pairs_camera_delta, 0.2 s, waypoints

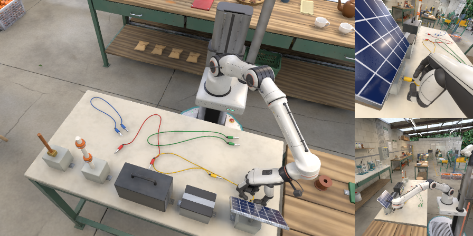R 317 366 1109, -19 85 49, -91 -34 24, 9, tips 24 45 154, 25 88 157, 9 62 102, -14 58 90, -31 56 81. Base. Camera 1985, 3 -61 -79

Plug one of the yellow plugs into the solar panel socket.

position x=+0 y=+0 z=+0 rotation rx=+0.3 ry=-0.2 rz=-0.7 grip=-9 thumb thumb_x=+1 thumb_y=+6 thumb_z=+1 index index_x=+0 index_y=-7 index_z=+0 middle middle_x=+0 middle_y=+0 middle_z=+2 ring ring_x=+0 ring_y=+0 ring_z=+3 little little_x=+1 little_y=-1 little_z=+3 | base forward=+0 left=+1 turn_left=+0.0
